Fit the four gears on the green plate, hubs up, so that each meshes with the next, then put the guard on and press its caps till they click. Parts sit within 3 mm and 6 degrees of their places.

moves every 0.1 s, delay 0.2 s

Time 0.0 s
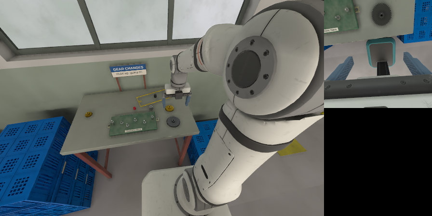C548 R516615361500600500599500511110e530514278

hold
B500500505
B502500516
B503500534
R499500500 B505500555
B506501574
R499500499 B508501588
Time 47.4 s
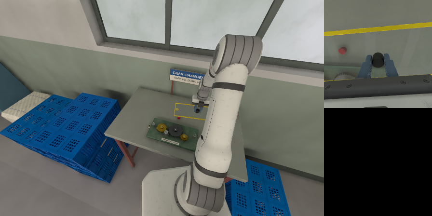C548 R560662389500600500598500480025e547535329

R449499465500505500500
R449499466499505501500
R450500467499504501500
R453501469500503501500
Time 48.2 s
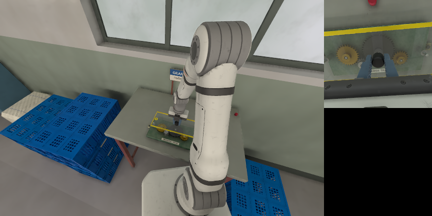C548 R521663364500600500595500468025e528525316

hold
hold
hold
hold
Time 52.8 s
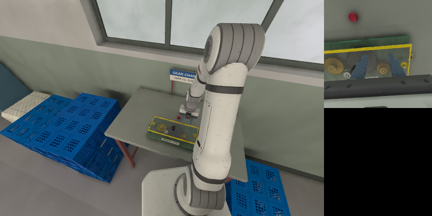C548 R542663369499600500595501468044e537527318

R555500518
R554500518
R554500517
R554500517
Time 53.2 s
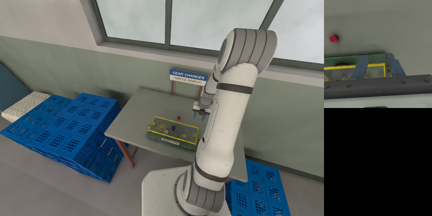C548 R564663376499600500595501468044e548530322

R554500518
R554500518
R554500518
R555500517
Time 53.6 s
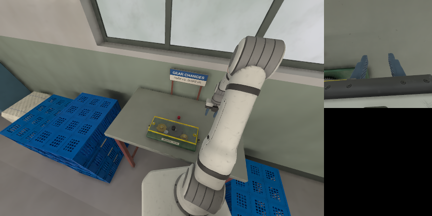C548 R586663383499600500595501468044e559536326

R555500517
R554500518
R554500518
R554501518
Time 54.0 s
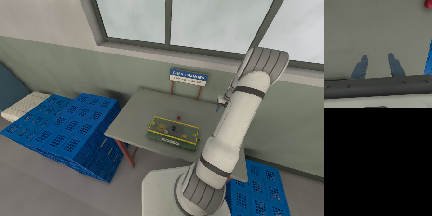C548 R608663390499600500595501468044e570544330

R555502517
R554507517
R551513516
R542523514
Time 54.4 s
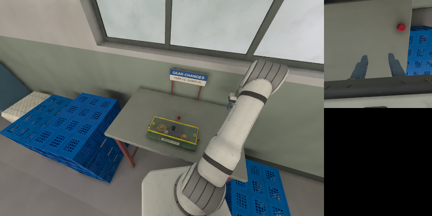C548 R630664397499600500595501468044e582556334

R531528510
R517527506
R507520503
R502510501
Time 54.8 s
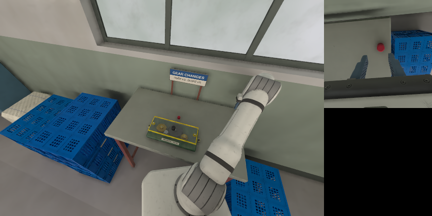C548 R647672402499600500595501468044e592574338

R500503500
hold
hold
R500500500
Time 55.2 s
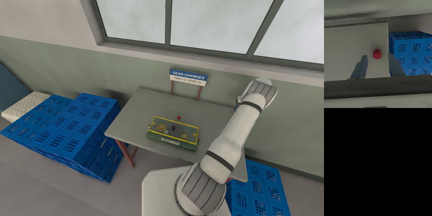C548 R649677403500600500595500468044e594578339

R500502499
R499506499
R497511498
R497518498
R498519498
